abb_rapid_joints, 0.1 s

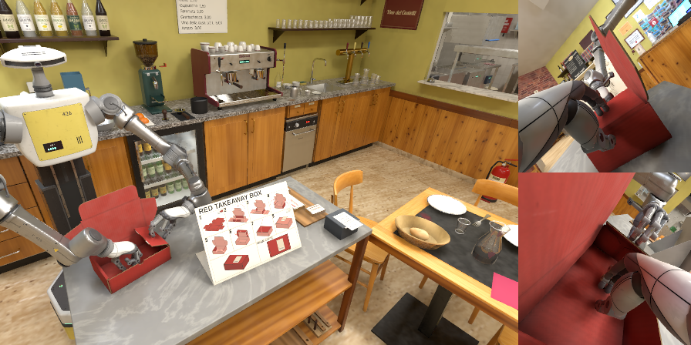R joints 81 31 -127 73 5 23 71, 623 -23 819, 0 1 -100, 1 100 1, 22, tips 15 32 134, 26 70 135, 7 70 135, -11 43 72. L joints 34 35 -26 76 120 -70 -81, 622 122 889, 0 -65 -76, 1 76 -65, 47, tips 13 -19 134, 26 -83 135, 7 -82 135, -11 -43 71. Torso joints 794. Base. Camera 1555 -307 1723, -58 65 -49, 73 68 3
T_ROB_R: MoveAbsJ [81.4,30.9,-126.8,73.1,4.7,22.8,70.8], vmax, fine, tool0;
T_ROB_R: g_MoveTo 21.6;
T_ROB_R: Set_thumb [15.5,32.0,134.2];
T_ROB_R: Set_index [25.9,69.6,135.4];
T_ROB_R: Set_middle [6.8,69.8,135.3];
T_ROB_R: Set_ring [-10.5,43.3,71.7];
T_ROB_L: MoveAbsJ [33.7,35.0,-26.2,75.5,119.9,-70.1,-81.2], vmax, fine, tool0;
T_ROB_L: g_MoveTo 47.0;
T_ROB_L: Set_thumb [13.4,-19.0,133.7];
T_ROB_L: Set_index [25.6,-82.6,135.4];
T_ROB_L: Set_middle [7.3,-81.8,134.8];
T_ROB_L: Set_ring [-10.9,-43.4,71.4];
Set_torso [793.7];
Set_base [0.0,0.0,0.0];

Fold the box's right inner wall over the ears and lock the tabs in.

T_ROB_R: MoveAbsJ [79.7,30.7,-125.8,71.9,4.8,23.3,69.5], vmax, fine, tool0;
T_ROB_R: g_MoveTo 17.6;
T_ROB_R: Set_thumb [16.4,36.4,134.3];
T_ROB_R: Set_index [25.9,69.7,135.4];
T_ROB_R: Set_middle [6.7,69.5,134.9];
T_ROB_R: Set_ring [-10.5,43.3,71.8];
T_ROB_L: MoveAbsJ [35.3,36.0,-30.7,79.6,113.9,-66.1,-75.3], vmax, fine, tool0;
T_ROB_L: g_MoveTo 48.2;
T_ROB_L: Set_thumb [13.3,-19.2,134.0];
T_ROB_L: Set_index [25.7,-83.2,134.8];
T_ROB_L: Set_middle [7.4,-83.0,135.3];
T_ROB_L: Set_ring [-10.9,-43.4,72.1];
